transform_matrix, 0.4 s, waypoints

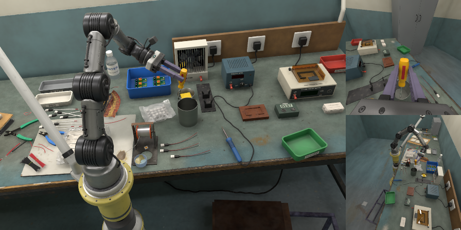R 457 51 231, 29 -88 -38, -95 -31 0, 24. Camera -267 -601 942, 52 52 -68, 65 -75 -7
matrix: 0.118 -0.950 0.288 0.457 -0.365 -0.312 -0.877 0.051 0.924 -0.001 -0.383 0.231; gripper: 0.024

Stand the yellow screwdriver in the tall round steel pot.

matrix: 0.107 -0.951 0.289 0.464 -0.324 -0.308 -0.894 0.022 0.940 0.002 -0.341 0.232; gripper: 0.000
